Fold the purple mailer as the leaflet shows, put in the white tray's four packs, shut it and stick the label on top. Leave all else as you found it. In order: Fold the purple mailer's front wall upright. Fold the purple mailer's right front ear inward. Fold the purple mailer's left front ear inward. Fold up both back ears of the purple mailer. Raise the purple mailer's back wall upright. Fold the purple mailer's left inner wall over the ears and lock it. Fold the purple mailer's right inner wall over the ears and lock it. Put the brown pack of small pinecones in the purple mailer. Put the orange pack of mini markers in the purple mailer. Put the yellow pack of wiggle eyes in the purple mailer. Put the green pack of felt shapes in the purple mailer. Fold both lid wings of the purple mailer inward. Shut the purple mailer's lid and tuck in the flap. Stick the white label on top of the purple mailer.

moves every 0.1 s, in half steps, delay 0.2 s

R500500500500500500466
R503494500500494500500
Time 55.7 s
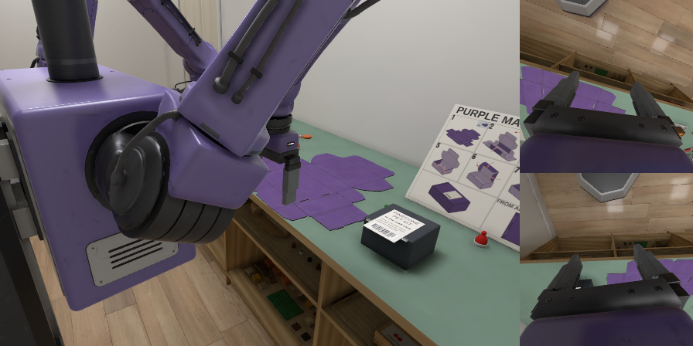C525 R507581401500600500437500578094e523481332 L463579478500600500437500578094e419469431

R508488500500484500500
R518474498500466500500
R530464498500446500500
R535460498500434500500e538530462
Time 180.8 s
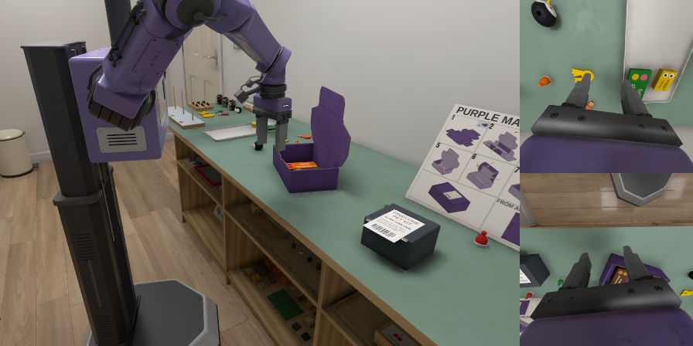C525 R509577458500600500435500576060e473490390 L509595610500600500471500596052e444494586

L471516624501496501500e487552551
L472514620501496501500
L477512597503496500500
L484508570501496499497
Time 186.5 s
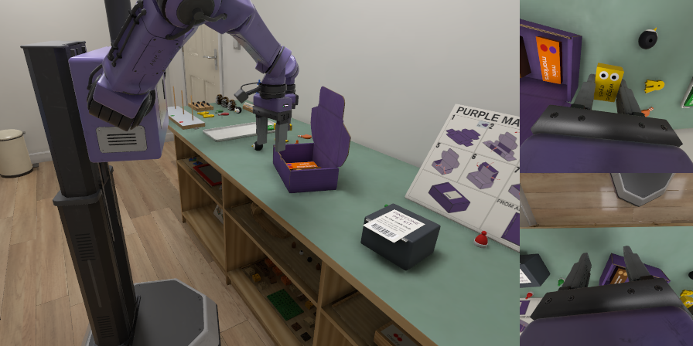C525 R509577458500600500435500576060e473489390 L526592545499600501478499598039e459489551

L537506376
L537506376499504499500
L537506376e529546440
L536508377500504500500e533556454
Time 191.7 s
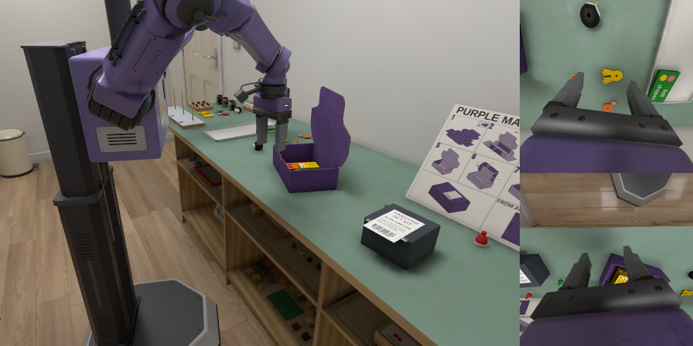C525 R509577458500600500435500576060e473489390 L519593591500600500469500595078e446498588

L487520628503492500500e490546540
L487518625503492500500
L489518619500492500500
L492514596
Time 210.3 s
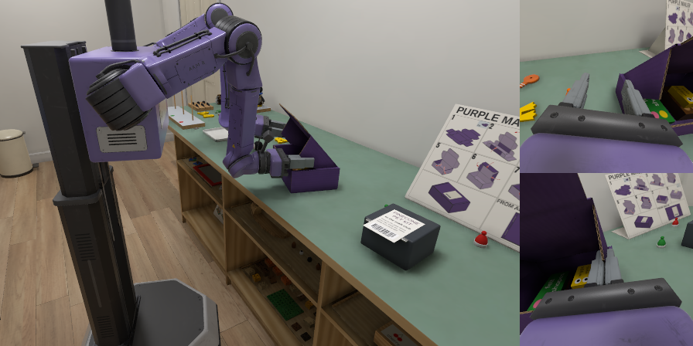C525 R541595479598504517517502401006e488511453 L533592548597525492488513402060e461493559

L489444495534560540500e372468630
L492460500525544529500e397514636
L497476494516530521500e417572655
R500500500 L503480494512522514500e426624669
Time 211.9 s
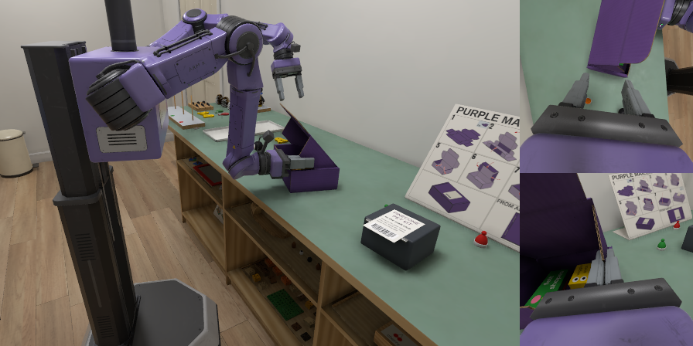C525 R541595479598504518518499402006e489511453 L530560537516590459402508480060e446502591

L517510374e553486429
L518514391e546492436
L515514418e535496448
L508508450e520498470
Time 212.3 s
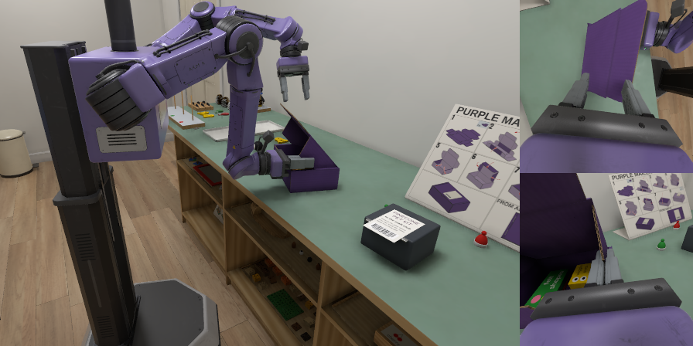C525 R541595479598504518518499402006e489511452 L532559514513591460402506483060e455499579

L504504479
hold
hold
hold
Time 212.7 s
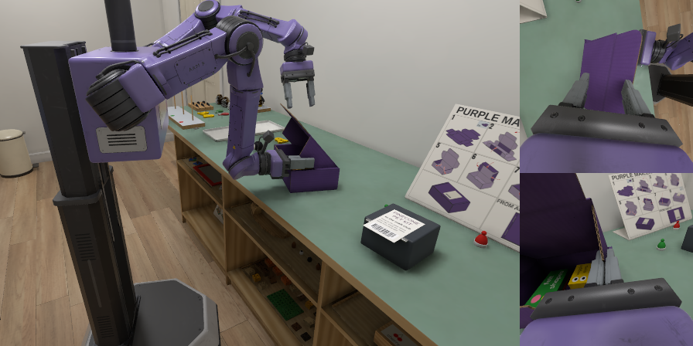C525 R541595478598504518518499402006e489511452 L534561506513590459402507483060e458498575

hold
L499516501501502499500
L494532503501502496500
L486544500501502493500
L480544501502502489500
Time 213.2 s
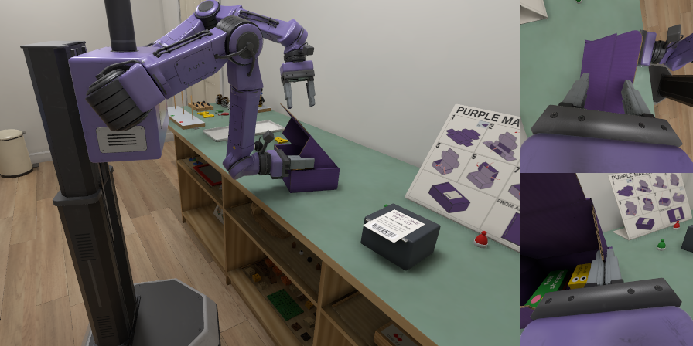C525 R541595479598504518518499402006e489511453 L534562506514590460402507483060e458499575

L482546499502502486500
L489548500502500486500e493504513
L497546500502500486500
L504542501504500487500
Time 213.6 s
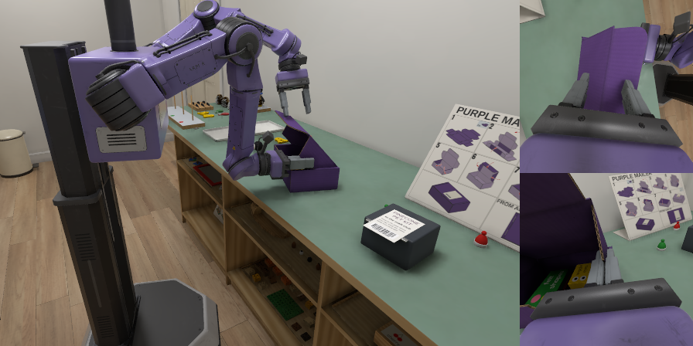C525 R541595479598503518518499402006e489511453 L531569505519590460402514484060e456498578

L510538504504500487500
L513532504502500489500
L516528504502500489500
L519524504502500489500
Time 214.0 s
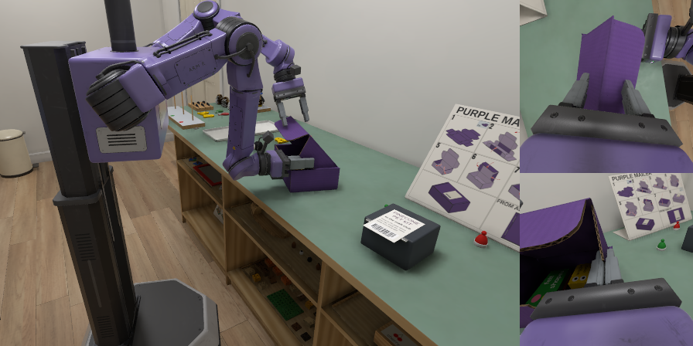C525 R541595479598503518518499402006e489511453 L531575506526588461404522484060e456499578

L516524504502500486500
L511526502504500484500
L507520501502500486500
hold
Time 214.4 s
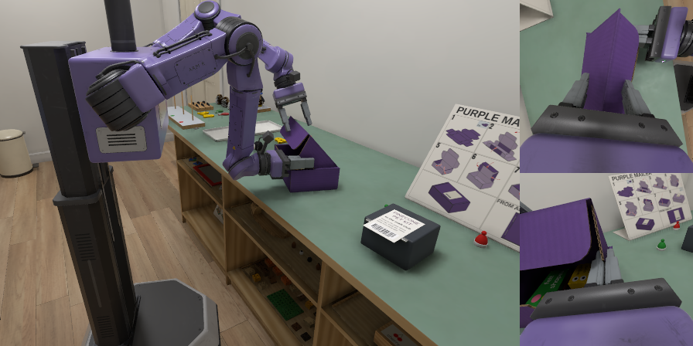C525 R541595479598503518518499402006e489511453 L534579506532587462405528484060e457499576

hold
hold
hold
L501502501500500500472
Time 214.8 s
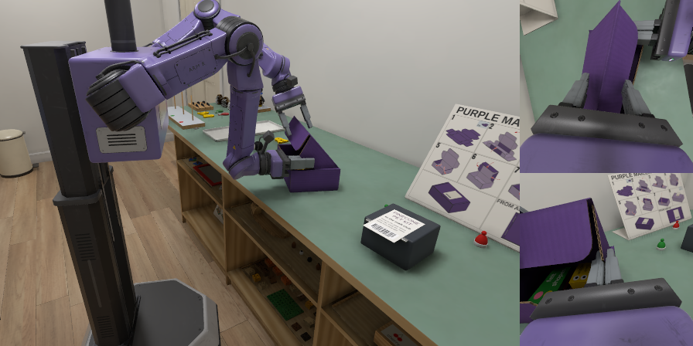C525 R541595479598504518518499402006e489511452 L534581506536585463407533485060e457498576

hold
hold
hold
hold
hold
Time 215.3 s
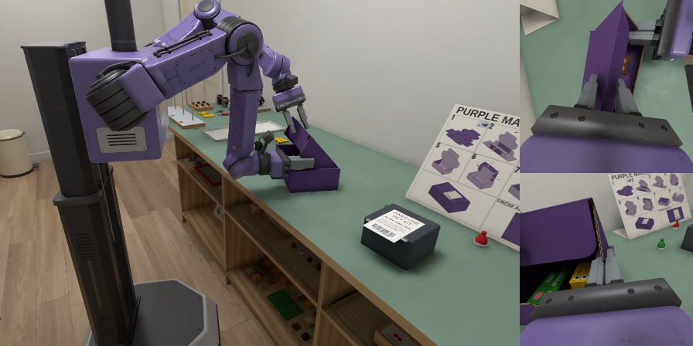C525 R541596478598504518518499402006e489511453 L535580506537585463407534484033e457498576

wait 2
R500498500500498500516
hold
R500500500
hold
R494502500e504504496
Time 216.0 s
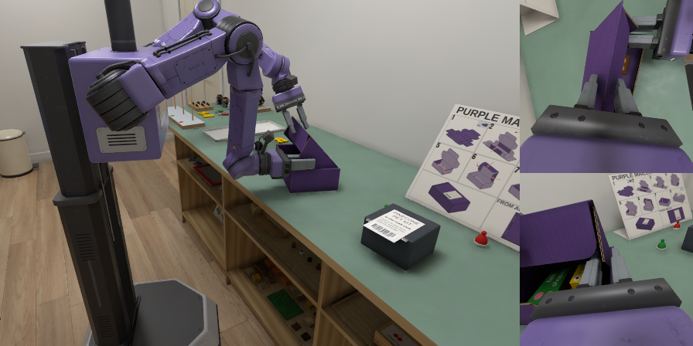C525 R541595479598503519519499402022e489511452 L535581506537585463407534485033e457498576

R483504498e505506494
R463506493e506508497
R439504486e504508498
R416502484e504510501
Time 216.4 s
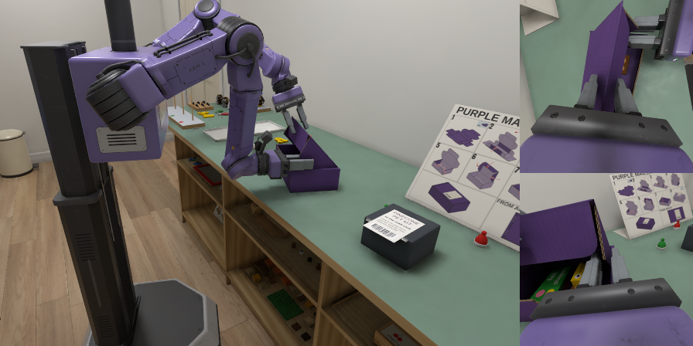C525 R538596478598504519519499402022e489512452 L535581506537585463407534485033e457497576

R402500482e504516504
R416500484e503516508
R450500489e500512508
R481500496
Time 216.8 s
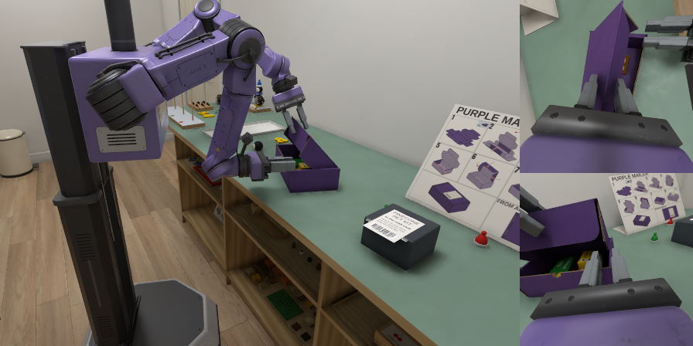C525 R523596475598504519519499402022e490514452 L535581506537585463407534485033e457497576

hold
hold
hold
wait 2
Le498488484
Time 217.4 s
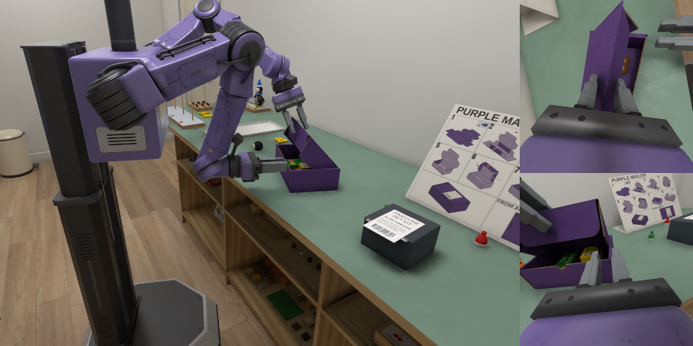C525 R520596475598504519519499402022e490514453 L535581506537585463407534485033e457497576

L499504499e496472466
Le493460452
Le491460448
Le493464449
Le493470449
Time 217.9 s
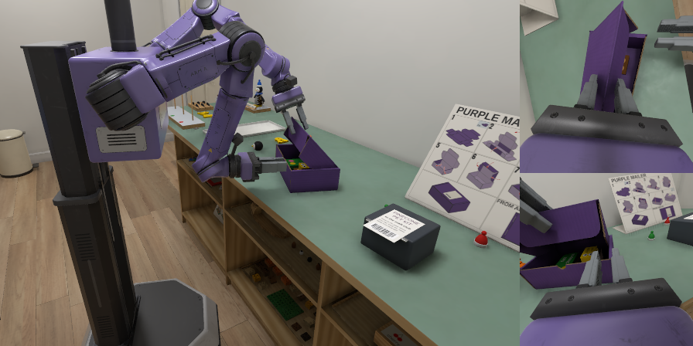C525 R520596475598504519519499402022e490514453 L534581506537585463407533485033e455492569

R503496491 L501502501501500499500e493474455
R510480454 L500504500501502496500e495482468
R523462417 L499510499504502490500e494488480
R544456398 L493518496504504481500e494490483
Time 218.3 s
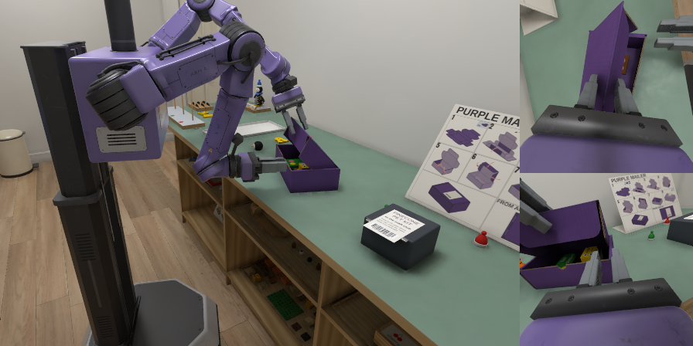C525 R521596474598504519519499402022e490513452 L534581506537585463407534485033e454487561

R565460399 L489526495505506474500
R588472410497500500500 L486532495505506469500
R597482415489496498500 L483536495506504464500
R584488408474490495500e496476446 L481538496505502463500
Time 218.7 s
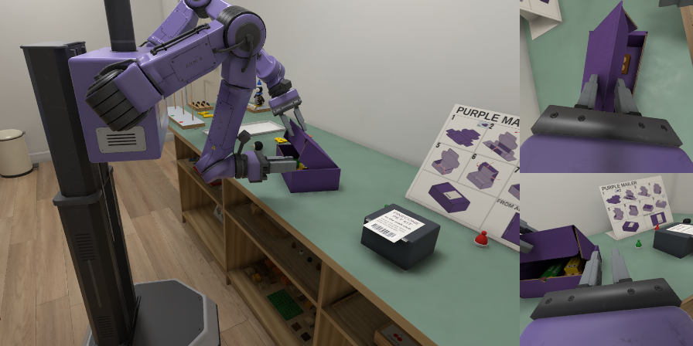C525 R529588457598504519519499402022e491503436 L533584506546581464412545488033e453484558

R559490396459482491500e492482482 L483540498505500463500
R528490392444476489500e492488509 L484538499505500463500
R508490395435472488500e496500521 L484536499503500473500
R497490404432470488500e501508525 L483526498500500508500
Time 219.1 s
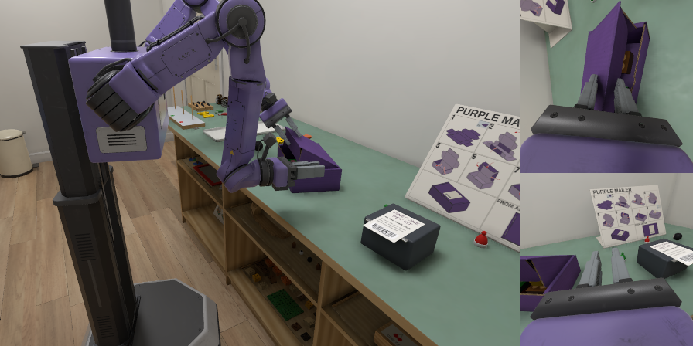C525 R543586440596504526526482405022e490500430 L530590505563569465424564490033e453483543

R497490412430470487500 L481516496494500547510
R503492421432470485500 L483504498491500568500
R513490422432470485500 L486500500491500574508
R522492422433470486500 L487504502492500572500
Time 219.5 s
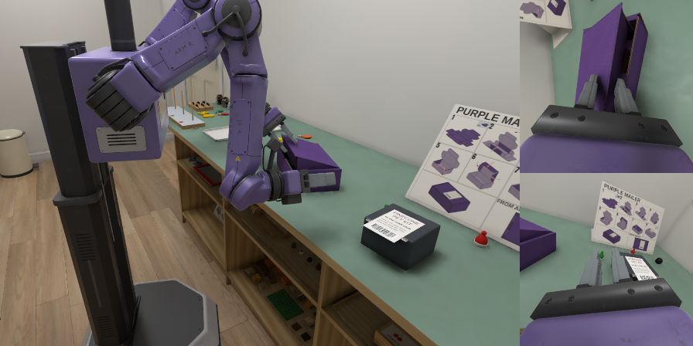C525 R543584423591510541539443428022e491502433 L527594504557574465419558489044e455485550

R530492418432470488508 L492508500491502568500
R534492417430470487500 L493514499492502558500
R539492418430470487500e512520484 L496520499494502547500
R537492420433470486500e514522483 L497524500497500533500
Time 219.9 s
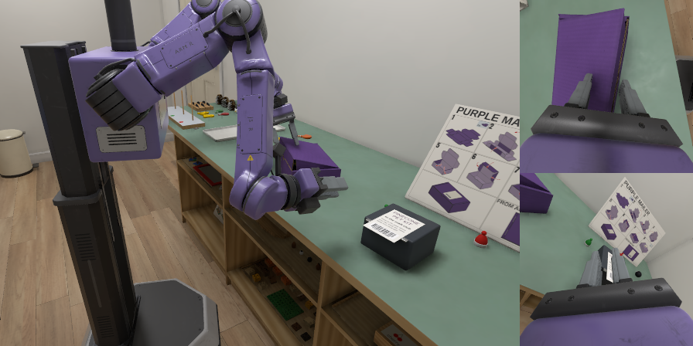C525 R547583409583522551543416466030e493504430 L525595505522589460402518487050e460494564

R536492421436472486500e512522481 L497526500498500520500
R529492437447476489500 L499524499
R521494454462484491500 L499518499
R511496477479492496500
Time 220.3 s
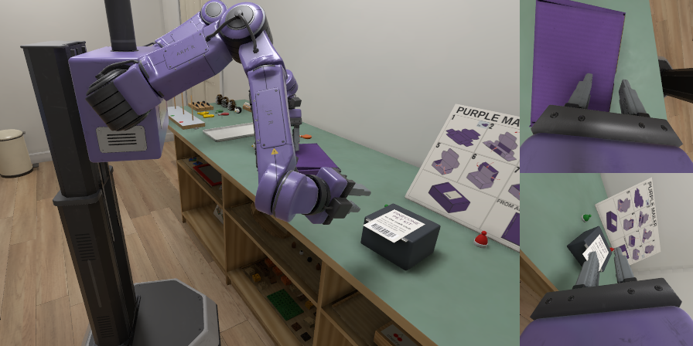C525 R554581394575537554538408511030e495508427 L525598505504591458401499487050e465501565

L500502500
L506488500
L513468501
L524434504
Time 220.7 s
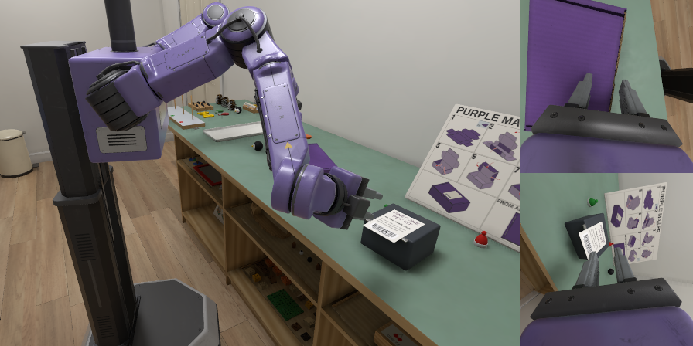C525 R556581390573542553534409525030e495509426 L525600505504591458401498487050e465501565

L534408505
L540392504
L547394503508500497500
L558420494525498488500
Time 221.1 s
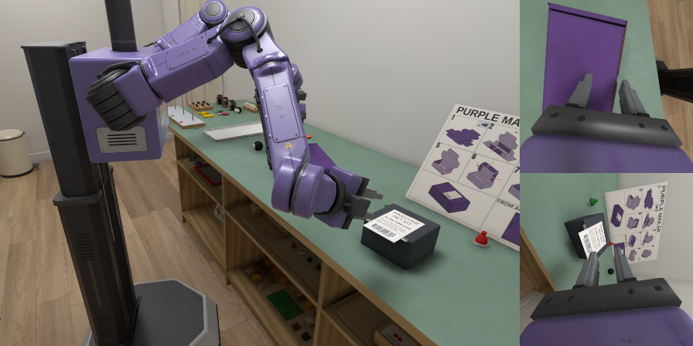C525 R556581390574542553534409525030e495508426 L529588505504591458401499487050e462497564

L567450484545494479470
L569482474557492471500
L564498473559492470500
L550508479549494475500
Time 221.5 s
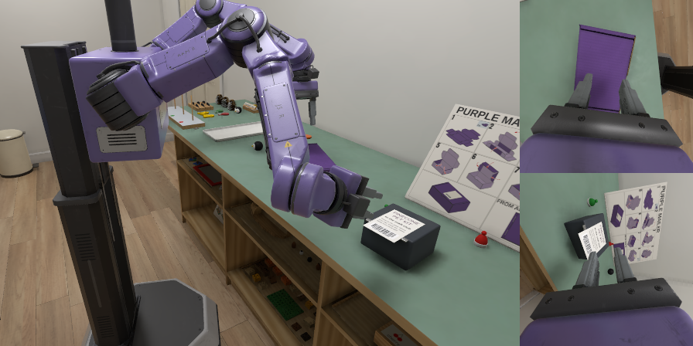C525 R556580390574542553534409525030e495508426 L540574504512596474401508486035e462491548

L535508486533496482500e501510424
L518506495518498490500
hold
hold
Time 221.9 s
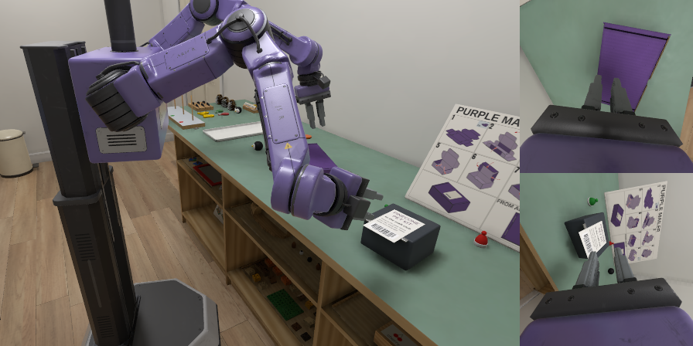C525 R556581390574542553535409524030e495508426 L548575500525597502404525487020e462492531

hold
R500502500
R503516500
R506534503
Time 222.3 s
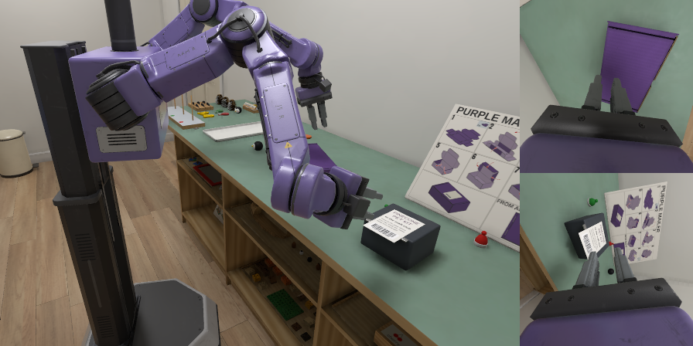C525 R556581390574542553534409525030e495508426 L548575500527596503404527488020e462492531

R511566505
R516588507
R523588513500502500500
R527570518
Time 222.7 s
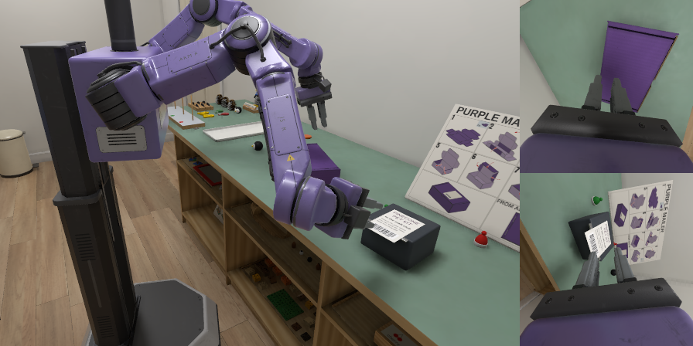C525 R557590391573542553534409525030e498514424 L548575501527596503404527488020e462492531

R533540523
R533516526
R532500525
R527494520e501508520
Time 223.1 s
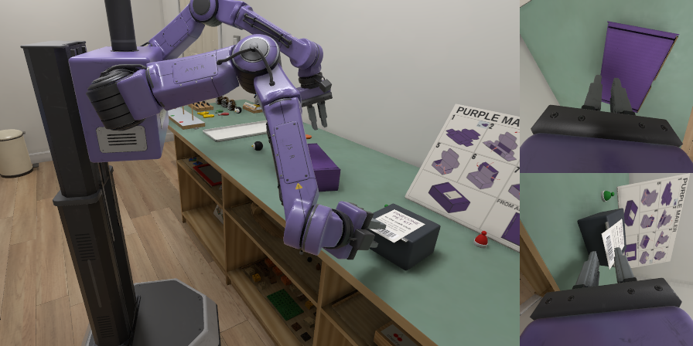C525 R563600394574542553534409524030e500521424 L549575500527596503404527488020e462492531

R520492514
R512490508
hold
hold
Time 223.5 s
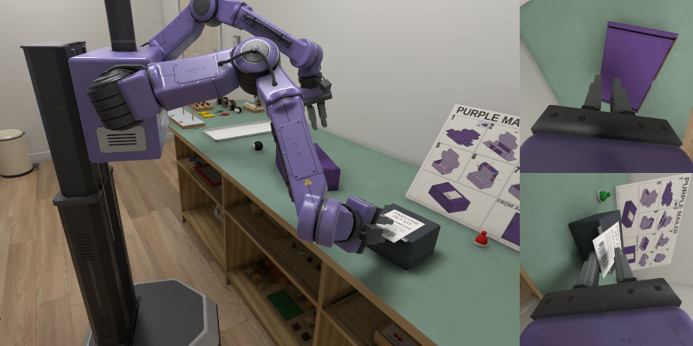C525 R567599397574542553535409524030e500522427 L549575500527596503404527488020e462493531

hold
R500500500500500500497
hold
hold
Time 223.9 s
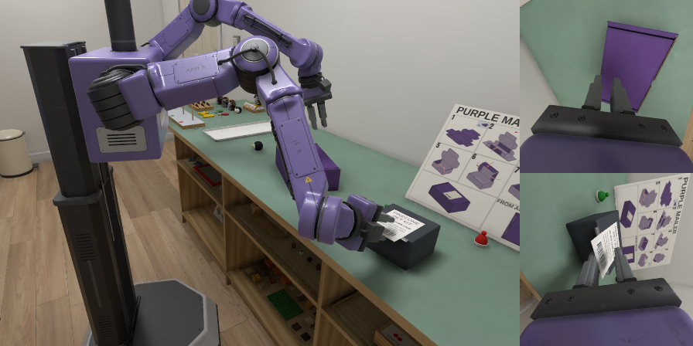C525 R567598397574542552535409524030e500521428 L548575500527596503404527488020e462493531

R500500500500500500497
hold
R500500500500500500497
hold
